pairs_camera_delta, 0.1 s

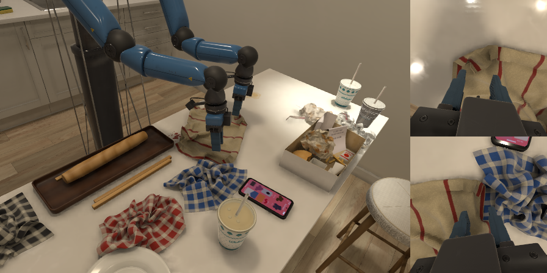R 41 25 882, 6 86 51, -23 51 -83, 34. L 131 -111 1087, -9 78 62, -26 59 -77, 44. Base. Camera 1560, 9 -77 -63

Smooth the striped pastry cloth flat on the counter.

R: position x=+0 y=+0 z=+0 | L: position x=+2 y=+9 z=+6 rotation rx=+0.0 ry=+0.0 rz=+0.0 grip=+3
